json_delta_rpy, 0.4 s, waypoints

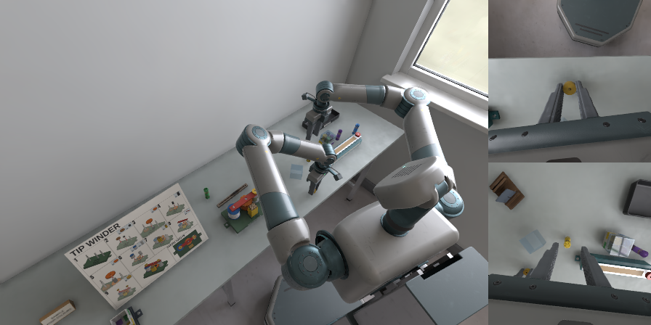R 641 -199 172, 0 0 -100, 27 -96 0, 48. L 435 -104 29, 0 1 -100, -39 92 1, 27. Base. Camera -64 467 1077, 58 -25 -77, -40 -92 -1

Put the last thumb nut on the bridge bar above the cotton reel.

{"right": {"position": {"x": -0.4, "y": 0.8, "z": 0.5}, "rotation": {"roll": 0.1, "pitch": 0.2, "yaw": -0.1}}, "left": {"position": {"x": 4.0, "y": 9.2, "z": 100.0}, "rotation": {"roll": -0.2, "pitch": -0.2, "yaw": -0.3}, "grip": 0.16}, "base": {"forward": 0.2, "left": 0.1, "turn_left": 0.0}}
